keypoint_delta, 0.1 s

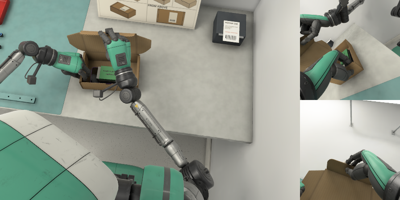R -130 811 527, -41 31 86, 4 -93 35, 0, tips 19 41 123, 29 55 125, 5 51 124, -10 43 56, -22 42 51. L -235 979 449, 21 98 1, -97 21 9, 3, tips 14 -38 123, 21 -57 125, 6 -56 125, -10 -43 56, -22 -42 51. Base. Camera 1829, 2 94 34, 100 -3 0

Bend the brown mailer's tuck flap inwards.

R502522503499496502499496501t497529484i490482491m500485491r499500500l501499501 L500501501504499500495501500t504467483i498520491m498516491r500500500l501501501 B500500500
